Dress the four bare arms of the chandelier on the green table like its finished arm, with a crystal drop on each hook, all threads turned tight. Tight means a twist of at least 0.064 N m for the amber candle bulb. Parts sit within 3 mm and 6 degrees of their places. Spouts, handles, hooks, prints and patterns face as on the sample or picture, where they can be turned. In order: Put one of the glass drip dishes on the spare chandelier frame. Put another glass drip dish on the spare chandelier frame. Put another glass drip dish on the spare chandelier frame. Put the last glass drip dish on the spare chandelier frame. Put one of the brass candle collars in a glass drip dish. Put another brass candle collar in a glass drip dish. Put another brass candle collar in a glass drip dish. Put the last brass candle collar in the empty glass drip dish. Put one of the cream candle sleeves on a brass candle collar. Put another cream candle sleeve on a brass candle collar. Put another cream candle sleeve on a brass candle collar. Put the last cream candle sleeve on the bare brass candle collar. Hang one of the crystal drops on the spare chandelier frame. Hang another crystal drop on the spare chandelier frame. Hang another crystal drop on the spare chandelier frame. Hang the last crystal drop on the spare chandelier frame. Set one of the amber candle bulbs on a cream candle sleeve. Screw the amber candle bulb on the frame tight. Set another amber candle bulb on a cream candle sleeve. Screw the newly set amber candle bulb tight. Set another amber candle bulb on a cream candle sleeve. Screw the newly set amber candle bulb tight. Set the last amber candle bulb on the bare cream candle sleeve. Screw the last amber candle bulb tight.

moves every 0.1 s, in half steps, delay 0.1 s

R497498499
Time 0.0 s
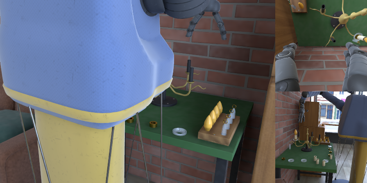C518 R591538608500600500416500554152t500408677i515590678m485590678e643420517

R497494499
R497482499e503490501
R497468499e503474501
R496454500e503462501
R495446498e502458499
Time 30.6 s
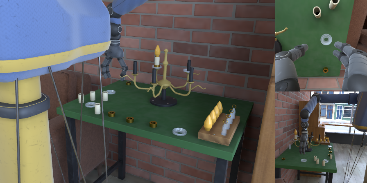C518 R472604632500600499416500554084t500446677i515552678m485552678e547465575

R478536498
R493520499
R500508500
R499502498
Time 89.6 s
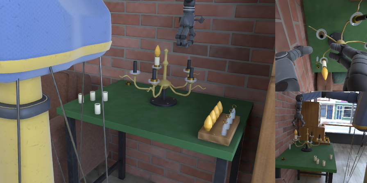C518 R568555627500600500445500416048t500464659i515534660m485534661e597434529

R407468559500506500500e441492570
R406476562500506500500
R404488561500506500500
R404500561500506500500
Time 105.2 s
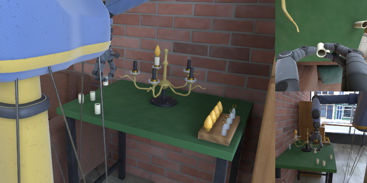C518 R464598606500600501446500416017t500478658i515516660m485517660e554467571

R543400524t500505498e536424478
R556410530e535428473
R565418534e540436468
R572424538
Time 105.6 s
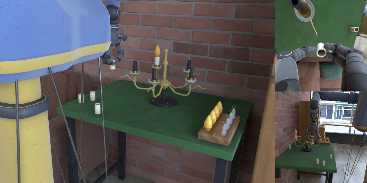C518 R474578611500600500446500416017t500478658i515516660m485517661e561451566

R576428542
R580438540
R584440540
R589442539
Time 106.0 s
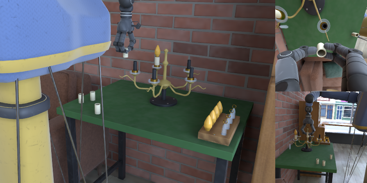C518 R491563619499600500446500416017t500478658i515516660m485517661e570440559

R592450533e534464462
R596456528e533464461
R601464524
R604472517
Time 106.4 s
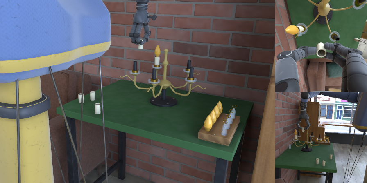C518 R512553626499600500446499416017t500478658i515516660m485517661e578432550

R607484511
R608494503
R609502498
R608510492e536506459
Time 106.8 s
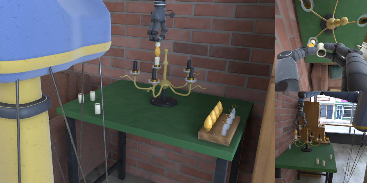C518 R535551628499600500446499416017t500478658i515516660m485517661e586430541

R605518487e535508460
R604520485e533510461
R600522485
R591522486
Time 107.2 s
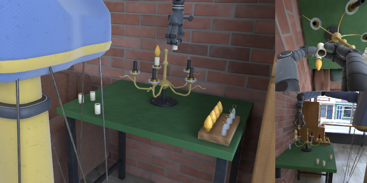C518 R558555626499600500446499416017t500478658i515516660m485517661e594431531

R572526489
R552526491
R527524494
R508516498
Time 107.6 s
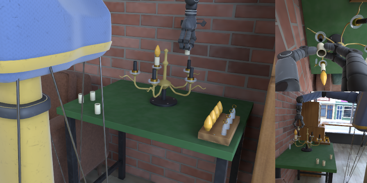C518 R573561624499600500446499416017t500478658i515516660m485517661e599434526

R497508499
hold
hold
hold
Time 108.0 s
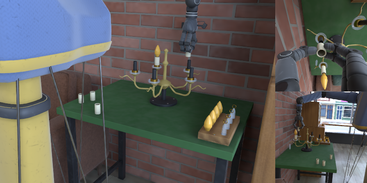C518 R574563623500600500446500416017t500478658i515516660m485517661e599436526

Rt500504499m500495497
R497498499
R502504496498500501500
R508510493496500505500
R509516495497500506500
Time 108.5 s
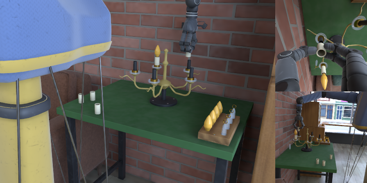C518 R574563623499600499446499416017t500478659i515516660m485517660e599436526

R505518497498500504500
R501520497498500501500
R496520498
R496530500
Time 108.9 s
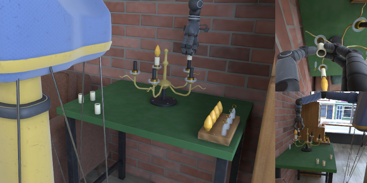C518 R576568623496600497446495416017t500478659i515516660m485517660e599440526

R497538499
R497542499e495526512
R496538498
R497524499
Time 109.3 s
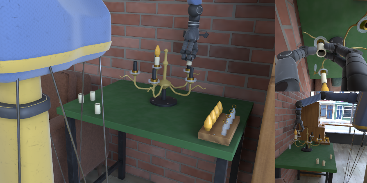C518 R576576623496600497446495416017t500477659i515516660m485517660e599444528

R497512499
hold
hold
hold
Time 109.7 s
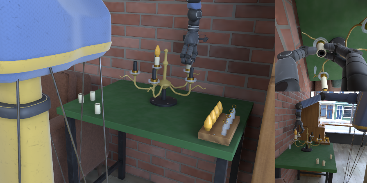C518 R576580623496600497446495416017t500478659i515516660m485517660e599446529

hold
Rt500503499i500497498m500496498
R497494499t500501500i500499500m500499500
R497484499t500499500i500501500m500501500
R497470499t500498500i500502500m500502500
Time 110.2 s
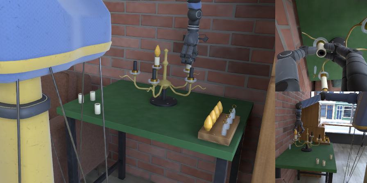C518 R576579623496600497446496416018t500477659i515516660m485518660e599446529

R497442499t500496500i500504500m500504500
R495416498t500495500i500506500m500506500
R490400499500498500500t500488501i500515500m500514500
R483400498498496501500t500490500i500515499m500513499e495444491
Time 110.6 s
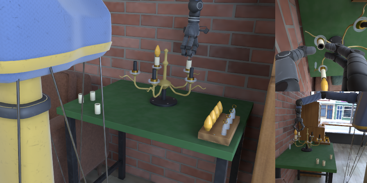C518 R576566622496600498447496416027t500472659i515521660m485523661e599440526

R460416495498494501500i500511500e489450501
R433436492500494500500t500498500i500505500
R406462489500492500500m500502500
R391478486500488500500t500500499
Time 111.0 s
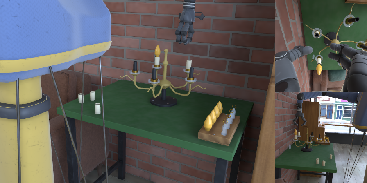C518 R566551621496600498450496413048t500464659i515534660m485534660e598429524

R384490485500486500500t500500499
R381500485500486500500e474498535
R383508484500486500500
R383514484500484500500
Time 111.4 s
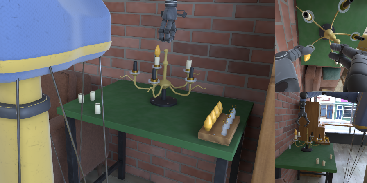C518 R542550618497600498459497409048t500464658i515534660m485534660e594427530

R384522483500484500500
R385530484500484500500
R388536485501486502500e464524550
R391542486501486502500
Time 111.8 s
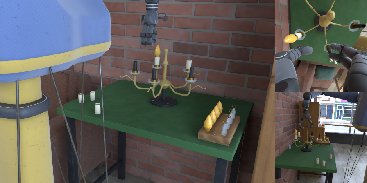C518 R518555615498600498470498405048t500464658i515534660m485534660e587430540

R395546486500484500500
R395552486502484499500
R398558486503484501500
R402562484501486502500
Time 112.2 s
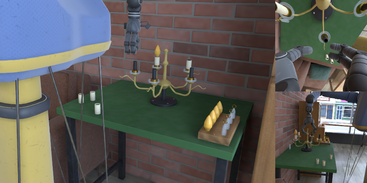C518 R496566612499600499480499402048t500464658i515534660m485534660e577436552

R406566484500486500500e441548554
R407568486502484499500
R406570489502484499500
R408572488502484499500
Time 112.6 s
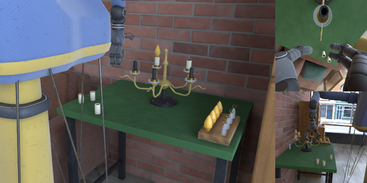C518 R476581609499600499492499400048t500464658i515534660m485534660e564446564

R410574487503486501500
R412572487503486501500
R417572487502488499500
R422568489502490499500e429558533
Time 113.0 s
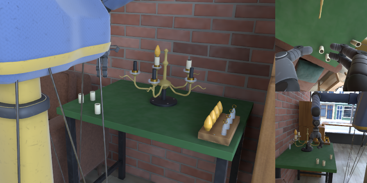C518 R458597607500600500502500400048t500464658i515534660m485534660e549459574

R435560491500492500500e442550524
R452550493501494502500e458542515
R474538494501496502500
R492522498
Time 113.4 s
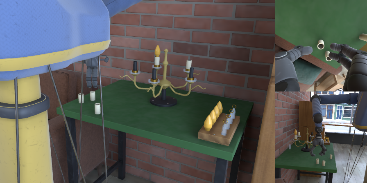C518 R446610606500600499508499400048t500464658i515534660m485534660e536469579

R499510498502498499500
hold
hold
hold
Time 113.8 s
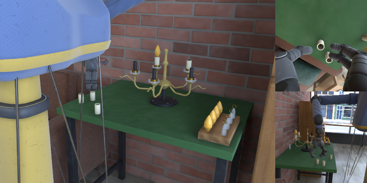C518 R446612605500600500509500400048t500464658i515534660m485534660e535472580

hold
hold
R500498500
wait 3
R499510498t500505500i500495500m500495500
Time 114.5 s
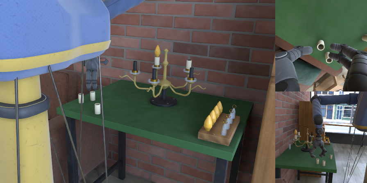C518 R446612606500600500509500400048t500464658i515534660m485534660e535472580

R499522498
R497530499i500495500
R497528499t500506500i500495500m500495500
R496528498i500495500m500496500
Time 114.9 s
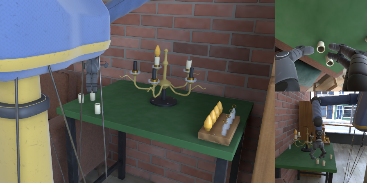C518 R446617606500600500509500400039t500468658i515529660m485530660e534475580

R499524498i500495500m500495500
R500518500t500503500i500495500m500496500
R500512500i500495500m500496500
Rt500503500i500495500m500496500
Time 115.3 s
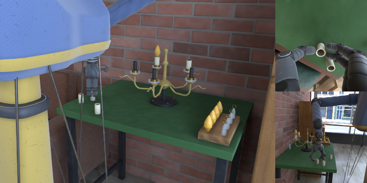C518 R446622606500600500509500400028t500473659i515523660m485524660e534479579

Rt500503500i500495500m500496500
Rt500504500i500495500m500496500
Rt500504500i500495500m500496501
R497498499t500504500i500495500m500496501
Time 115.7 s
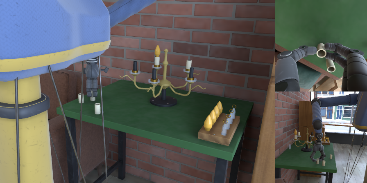C518 R446622605500600500509500400020t500477659i515518660m485520660e534479579

Rt500498500i500495500m500501500
Rt500500499i500500499m500499499
Rt500503498i500499499m500497498
Rt500505498
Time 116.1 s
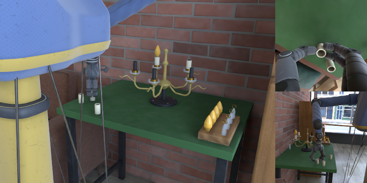C518 R446622606500600500509500400018t500477659i515515660m485520660e533479579

hold
R499496498i500497499m500496499
R499486498
R502472499
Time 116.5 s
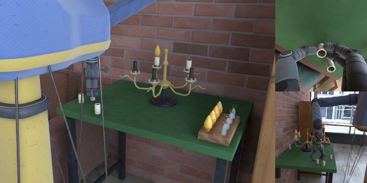C518 R446622605500600500509500400016t500478658i515515660m485519660e534479579

R513450499m500496498
R531434501t500504499e541444491
R549422502t500504498
R563418501t500505498i500497498m500495498
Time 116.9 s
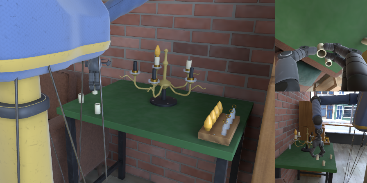C518 R451611606500600501509501400016t500478659i515515660m485519660e538472579

R570416502
R573418500i500496498
R574418502
R573420503e566432458
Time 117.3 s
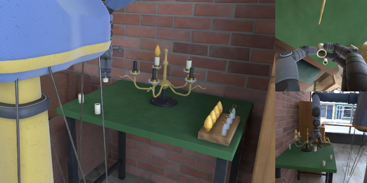C518 R466594606500600501509501400016t500479658i515515660m485519660e552458572

R573420503e562432456
R573420503e560436452
R573422503e557440450
R573424503e554442449
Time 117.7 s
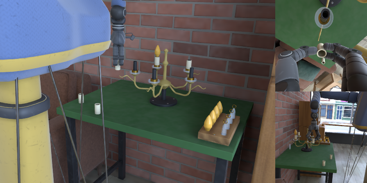C518 R482577606500600501509501400016t500479658i515515660m485519660e565443563

R565430502e546446451
R558440502e539454455
R547456501
R536470503
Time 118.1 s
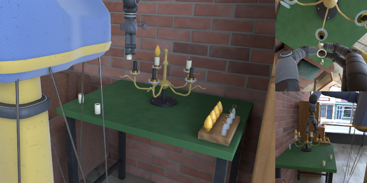C518 R496563607500600501509501400016t500479658i515515660m485519660e575432552

R521494500
R506508499
R497510499
R496502500500500500500
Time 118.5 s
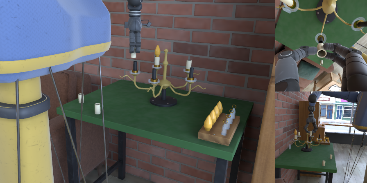C518 R500563607500600500509500400016t500479658i515515660m485519660e578430549

R497498499
hold
hold
R504504502496500500500
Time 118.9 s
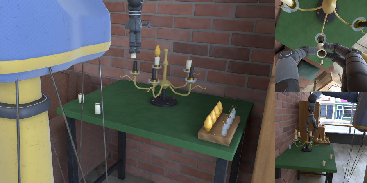C518 R500563607500600500509500400016t500479658i515515660m485519660e578430549

R512510505492500502500
R511516503492500502500t500504499m500494497
R505520502494500501500
R499522498
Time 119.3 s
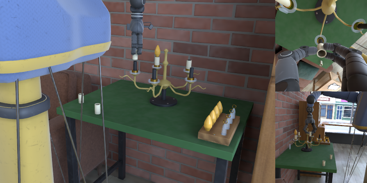C518 R503566608498600495509495400016t500479658i515515660m485519660e579432549

R497522499
R497528499
R497538499
R497542499
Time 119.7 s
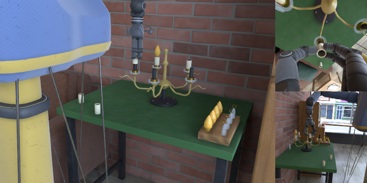C518 R503572608498600494509494401016t500479659i515515660m485519660e578436551

R497538499e494528510
R497526499e495518507
R497514499
R497506499
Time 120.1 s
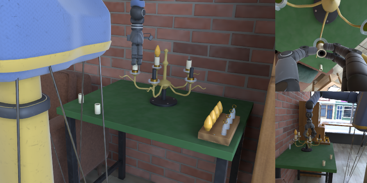C518 R503579608498600494509494401016t500478659i515515660m485519660e577441553

hold
R497498499
hold
Rt500503499i500498499m500496498
R497496499t500501500i500499500m500498500
R497494499t500499500i500501500m500501500
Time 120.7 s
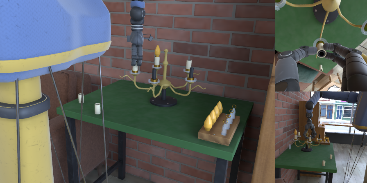C518 R503580608498600494509495401016t500478659i515515660m485519660e577442553

R497484499t500498500i500502500m500502500
R497472499t500497500i500504500m500504500
R497456499t500495500i500505500m500505500
R494446497t500489500i500515500m500511499
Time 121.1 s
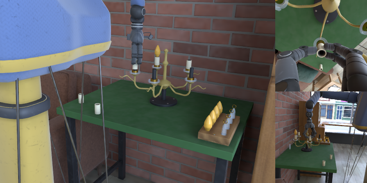C518 R503577608498600495509495401020t500476659i515517660m485521661e578440552

R476460495t500489500i500516500m500512500
R455488493m500510500
R431518488501500497500m500505500e463516537
R413536485e455532546
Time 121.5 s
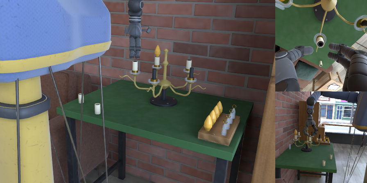C518 R498570607498600495509495401045t500465659i515532660m485533661e576436553

R400548481502500499500e446542551
R400552481
R399552479503500501500
R400552481
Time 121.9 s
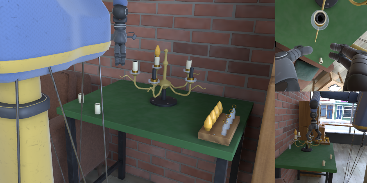C518 R479580603500600496509496400048t500464659i515534660m485534660e564444563

R399556479503500501500
R400556481
R400556481503500498500
R402556482e417556540
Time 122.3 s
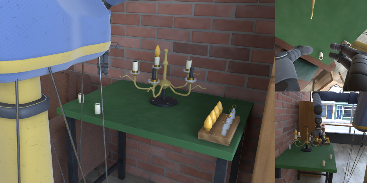C518 R459592599499600497509497400048t500464659i515534660m485534660e550456574

R405556482504500500500e418554535
R412554483e428554527
R429550485e442552519
R448538490e459536512
